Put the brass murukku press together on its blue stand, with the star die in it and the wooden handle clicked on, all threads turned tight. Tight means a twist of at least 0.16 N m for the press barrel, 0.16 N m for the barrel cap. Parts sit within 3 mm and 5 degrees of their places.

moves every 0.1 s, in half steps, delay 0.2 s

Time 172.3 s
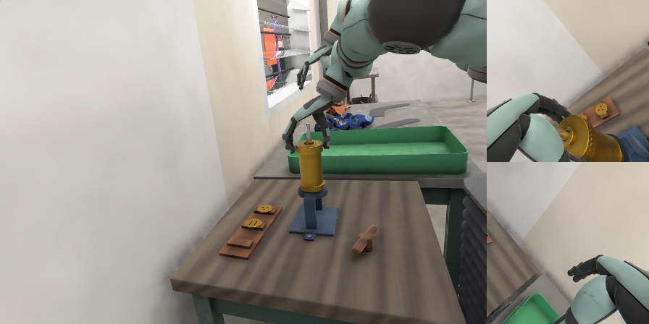C518 R554522488500600500404500530081t513490603i518589604m503590605e641493516 L531548417500600500600500495062t513498604i518423605m504424605e549490340

L503496497497398499500e563454605
L503498497500404500500e571462603
L502494499501440502500
L502494499500480500500e517498526
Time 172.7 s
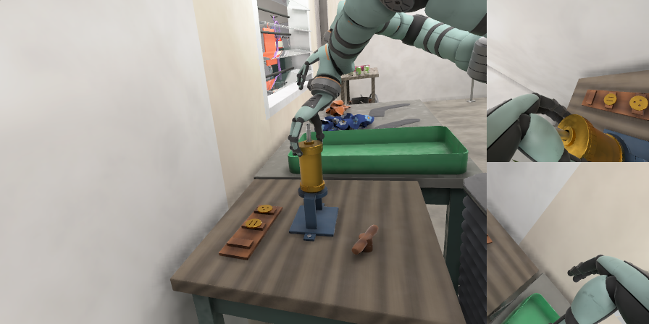C518 R554522488500600500404500530081t513490603i518589604m503590605e641493516 L531548417501600499575500566062t513498604i518423605m504424605e560479361

hold
hold
L503498497
hold
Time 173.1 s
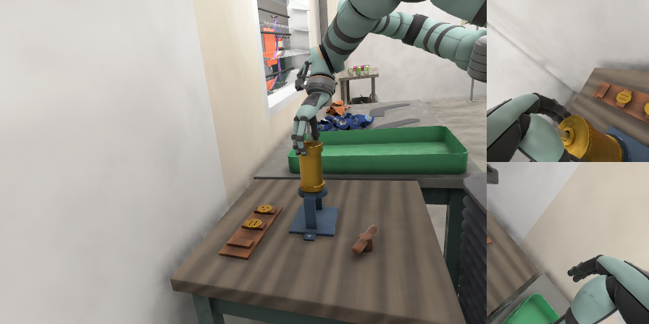C518 R554522488500600500404500530081t513490603i518589604m503590605e641493516 L531548417500600500562500579062t513498604i518423605m504424605e566475369

Lt500494500i499505500m500505500
L501496497500502500500
L501496497500504500500i500505500m500505500
L501498497501504502500t500499500i500505500m500505500
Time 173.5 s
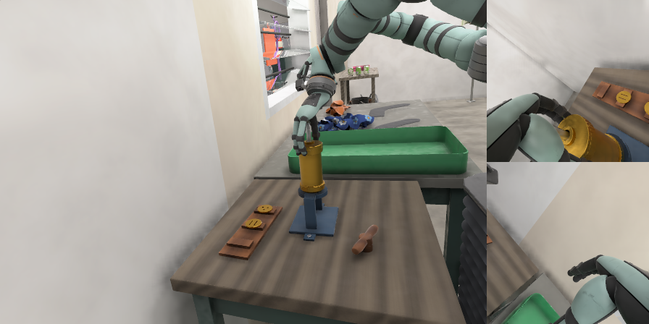C518 R554523488500600500405500530081t513490603i518589604m503590605e641493516 L531548417500600500562500578058t513496604i518426605m504426605e566475370

L501498497501510502500t500490500i500506500m500503500
L503496497500522500500t501478498i500513499m500506499
L501498497500544500500t501469494i500518498m500509498
L501498497500574500500
